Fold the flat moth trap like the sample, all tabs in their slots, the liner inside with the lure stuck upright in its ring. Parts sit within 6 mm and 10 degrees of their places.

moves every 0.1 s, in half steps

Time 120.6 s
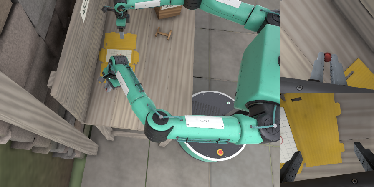C570 R476773447500600497502503600097e570715459 L458775358465591476445501584012e519698291

R502500498 L519494593502548500500
R502502498 L521496593502548500500
R502504498 L522498595500550502500
R504506500 L521500593500550502500e505510552
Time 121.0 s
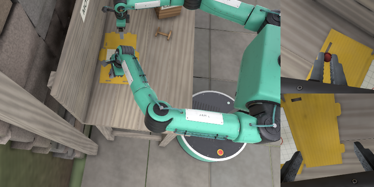C570 R476774447500600497502503600097e570715458 L462774378459591491479500598012e520700300

R504508500 L521500589502548500500e507508546
R502508498 L521502587502550500500e507512546
R502510498 L521504579500550500500
R502510498 L520506575500550500500
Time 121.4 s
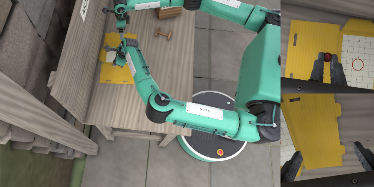C570 R476776447500600497502503600097e569716458 L467775397458591506515500599012e521701308

R504512498 L518508565502548500500
R502512498 L517510559502548500500
R502510498 L513510545500550500500
R502506498 L512512535500548500500
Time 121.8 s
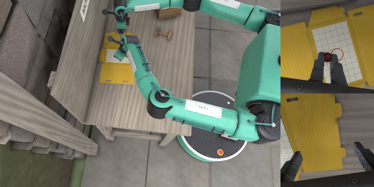C570 R476779447500600497502503600097e569718457 L470778410464591521550500587012e522706313

L509512520502540500500
R504498498 L507508510502532502500
L504504502500518502500
L504500500500506500500
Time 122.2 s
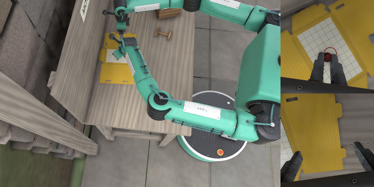C570 R476780447500600497502503600097e569718457 L471780413469591529569500573012e522710312

hold
hold
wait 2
R504496498
R504496496 L502498496
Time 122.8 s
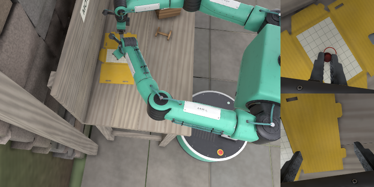C570 R476780447500600497502503600097e569718457 L471780413469591529569500573012e522710312

Le502496504
hold
hold
hold
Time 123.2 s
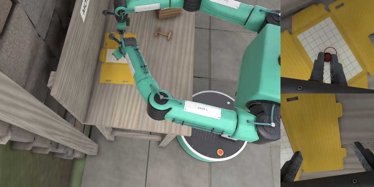C570 R476780447500600497502503600097e569718457 L471780413469591529569500573012e522708312

L502508502
L502516508
L503522510
L503522510
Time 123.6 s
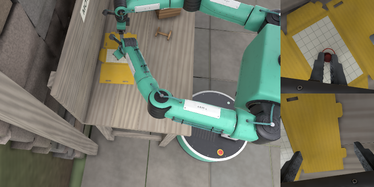C570 R476780447500600497502503600097e569718457 L471784415469591529569500573012e523711314

L502520506
L504516504
L502510500
L500506498
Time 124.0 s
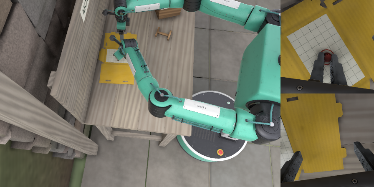C570 R476780447500600497502503600097e569718457 L471787416469591529569500573012e524713316

L502506498
L502504498
hold
hold
L502498498500500500500
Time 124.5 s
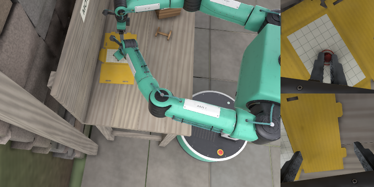C570 R476780447500600497502503600097e569718457 L471788416469590529569500573012e524714316

hold
hold
hold
L502498498500500500518
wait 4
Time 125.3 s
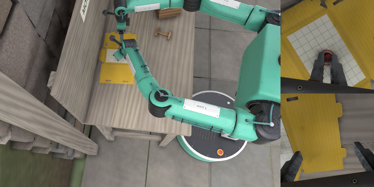C570 R476780447500600497502503600097e569718457 L471788416469591529569500573012e524714316

hold
hold
hold
L502492498
L504478498
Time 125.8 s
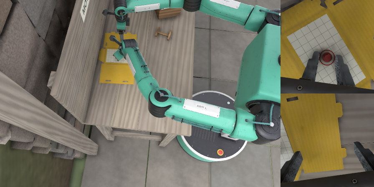C570 R476780447500600497502503600097e569718457 L471788416469591529569500573030e524714316

L504456498
L504430498500494500500
L512412499502484502540
R504496500 L528404498502468504540e500434502
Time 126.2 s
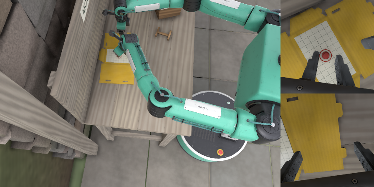C570 R476780447500600497502503600097e569718457 L472775416467590528565500576036e523707314

R504496502500502500500 L542414498502456504540e505434510
R506498506 L556444499504448506522e509446518
R507498510 L562492498502446506500
R505498510 L558534499502446506500
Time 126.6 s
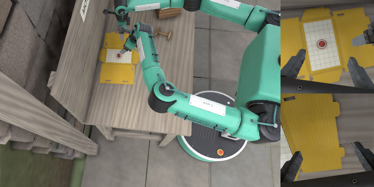C570 R476780448500600497503503600097e570718458 L482763416456588516534500594080e524694317

R504498508500502500500 L548564497502450506500
L528572494500462504500
R502496500 L512556495500476502500
L504528496500488502500
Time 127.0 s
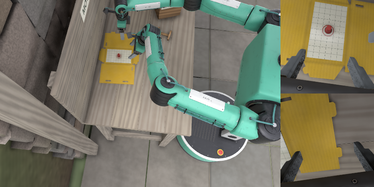C570 R476780449500600496504504600097e570718459 L489777415450587503506500600080e526701325

hold
R504498498
hold
hold
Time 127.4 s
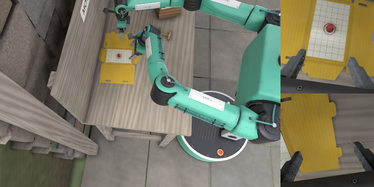C570 R476780449500600497504503600097e570718459 L489778415450586502504500600080e527702326

hold
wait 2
R501510488 L500510496
R501524480 L500524496
R500536472 L500534496
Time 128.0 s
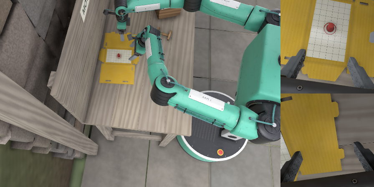C570 R476782448500600497504503600097e570719457 L489781415450586502504500600080e527703326

R500538470 L502536496
R502532472 L504534496e505518510
R503522480 L504526498e505516510
R503514488500498502500 L502518498
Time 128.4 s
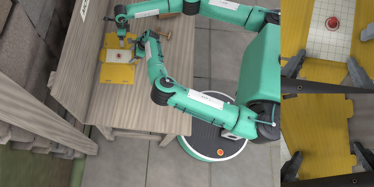C570 R476789443500600497504503600097e569722455 L489788415450586502504500600080e527707327

R504512494 L502514498
R502504498 L500508498
R502506496 L500512498
hold
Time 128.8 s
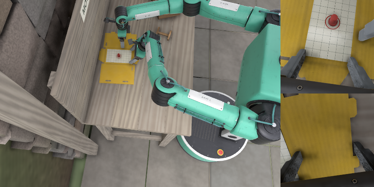C570 R476791442499600497503503600098e569723454 L489789415449586502504500600079e527708327

hold
R502504492
R501504488
R501502484
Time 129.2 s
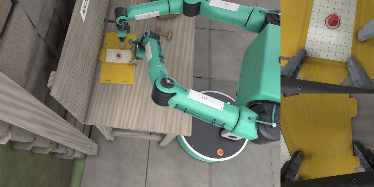C570 R476791442499600498503502600098e569723454 L489789415449586502504500600079e527708327

R501500482
hold
hold
R501496486
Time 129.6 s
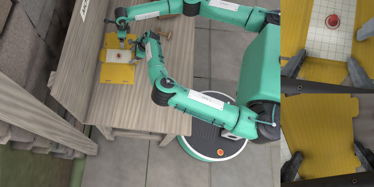C570 R476791441499600498503502600098e569723454 L489789415449586502504500600079e527708327

R501490486
R501486486
R501486486
R501486486
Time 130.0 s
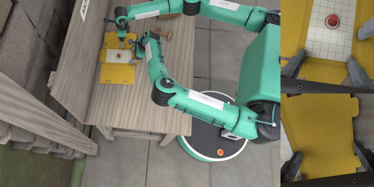C570 R476789441499600498503502600099e569722455 L489789415449586502504500600079e527708327

R501484486
R501482486
R503480484
R503478484
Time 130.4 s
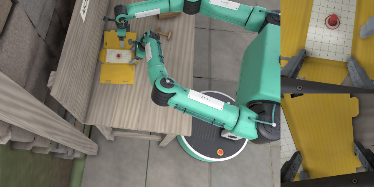C570 R476785441499600498503502600099e569721455 L489789415449586502504500600079e527708327

R501480482
R501480482
R501480482
R501480480
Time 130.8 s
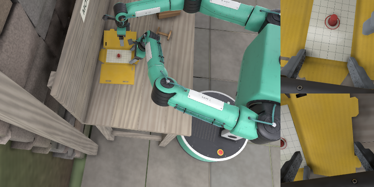C570 R476781439499600498503502600098e569719456 L489789415449586502504500600079e527708327

R501482480
R501482480
R501484480
R501486480
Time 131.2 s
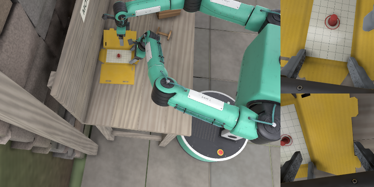C570 R476777437499600498503502600098e568717456 L489789415449586502504500600079e527708327

R501492484
R502504492
R502516500
R502526506
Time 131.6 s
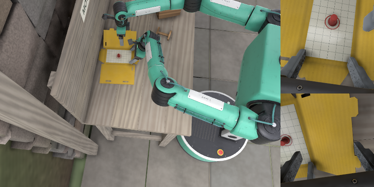C570 R476778438499600498503502600098e568717456 L489789415449586502504500600079e527708327

R503530510
R503530514
R503526516
R503524516
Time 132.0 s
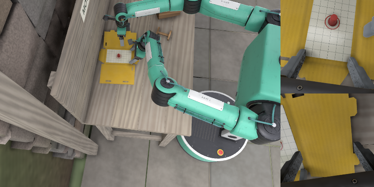C570 R476784441500600497503503600097e569720456 L489789415449586502504499600079e527708327

R503518512
R502510504
hold
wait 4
R500500500
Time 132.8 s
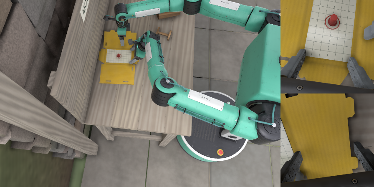C570 R476786442500600497503503600097e569721456 L489789415449586502504500600079e527708327

hold
R500500500
hold
hold
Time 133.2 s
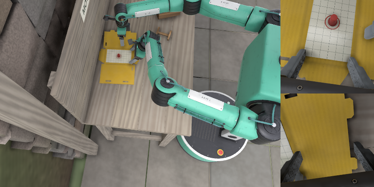C570 R476787443500600497503503600097e569721455 L489789415449586502504500600079e527708327

R500498502492502504460
R496498506482502509460
R493498518475504513460
R489500517469502514476
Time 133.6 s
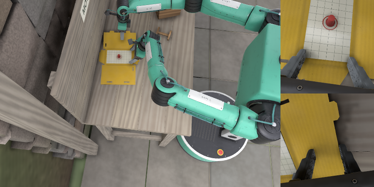C570 R475786447492598483505517598041e572723460 L489789415449586502504500600079e527708327

R489502515469502514500
R487500517471504516500 L502512498500500498500
R493502512473504514500
R496502500479502511500
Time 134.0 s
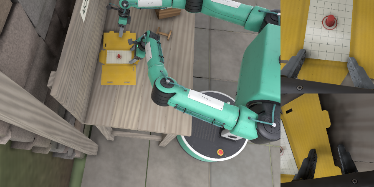C570 R472787449483591463504538592040e575727463 L489789415449586502504500600079e527708327

R499500490
R499496488
R499494488
R501492490
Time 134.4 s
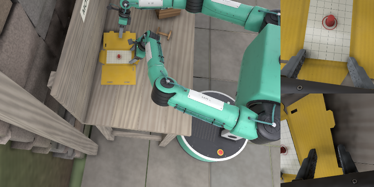C570 R472786447481590461503540591040e576728463 L489789415449586502504500600079e527708327

R502484492498500500500
R502476492
R501468488496502502500
R501464484494502506500
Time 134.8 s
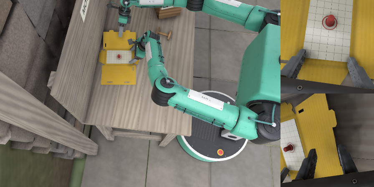C570 R472781446480589459503542591040e576727465 L489789415449586502504500600079e527708327

R499462482493506512500
R499466480495508516500
R501472480495510522500
R501478478493512524487
